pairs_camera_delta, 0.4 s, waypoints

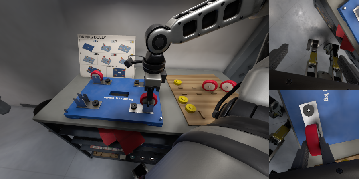R 60 24 372, 1 75 66, 11 -66 74, 24. L -327 60 162, 0 74 67, 83 -37 42, 110. Base. Head -34 42. Camera 1261, 0 -74 -67

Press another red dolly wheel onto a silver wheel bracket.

R: position x=+0 y=+7 z=+6 rotation rx=+0.0 ry=+0.0 rz=+0.0 grip=-24 | base forward=+0 left=+0 turn_left=+0.0
